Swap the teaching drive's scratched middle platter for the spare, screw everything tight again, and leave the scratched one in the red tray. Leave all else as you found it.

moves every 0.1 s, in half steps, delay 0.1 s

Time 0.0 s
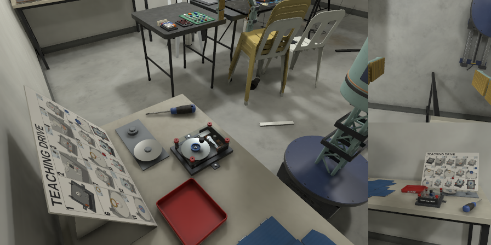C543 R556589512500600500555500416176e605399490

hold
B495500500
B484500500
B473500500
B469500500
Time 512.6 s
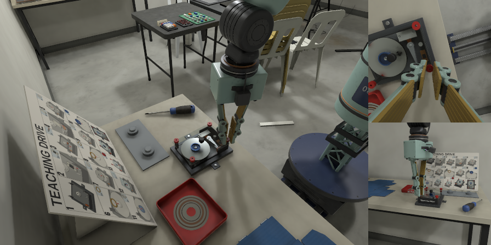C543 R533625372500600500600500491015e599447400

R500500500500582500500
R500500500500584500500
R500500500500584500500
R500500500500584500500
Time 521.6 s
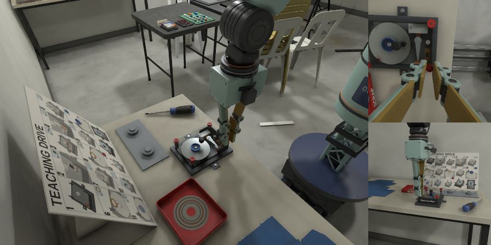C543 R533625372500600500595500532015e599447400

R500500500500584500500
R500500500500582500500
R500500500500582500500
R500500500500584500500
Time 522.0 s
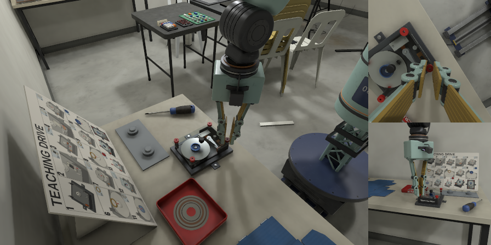C543 R533625372500600500596500471015e599447400

R500500500500584500500
R500500500500584500500
R502500500500584500500
R502500500500582500500
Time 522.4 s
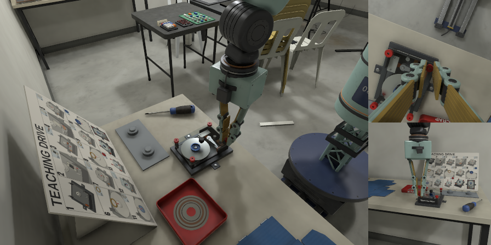C543 R533625372500600500554500416015e599447400

R502500500500582500500
R502500500500584500500
R502500500500584500500
R502500500500584500500
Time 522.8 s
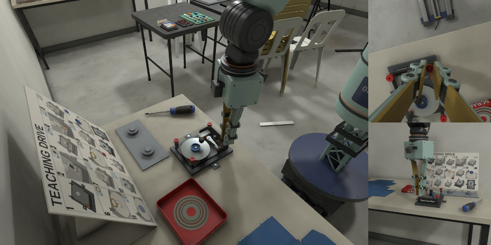C543 R533625372500600500503500400015e599447400

R502498500500584500500
R502498500500582500500
R502498500500582500500
R500498500500584500500
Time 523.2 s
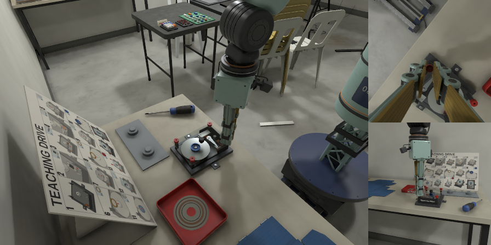C543 R533625372500600500438500421015e599447400

R500498500500584500500
R500498500500582500500
R500498500500582500500
R500498500500584500500
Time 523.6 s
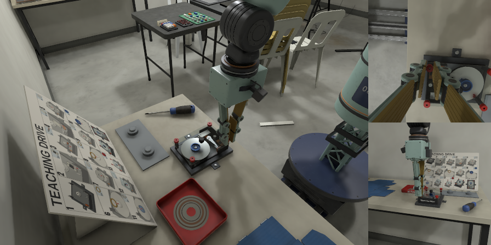C543 R533625372500600500404500472015e599447400

R500498500500584500500
R500498500500582500500
R500498500500582500500
R500498500500584500500
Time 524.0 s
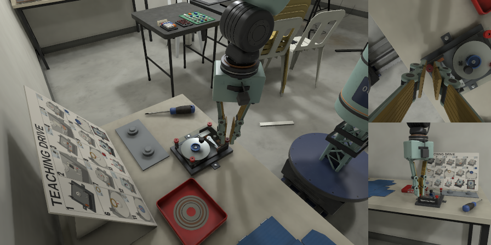C543 R533625372500600500406500533015e599447400

R500498500500584500500
R500498500500584500500
R500498500500564500500
R500498500500532500500
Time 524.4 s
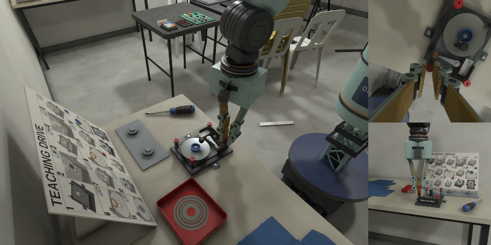C543 R533625372500600500435500576015e599447400

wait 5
R500496500
hold
hold
R500496500500500500510
R500496500500500500508
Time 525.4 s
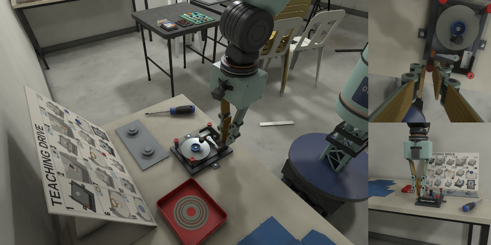C543 R533625372500600500441500581015e599447400

hold
hold
hold
hold
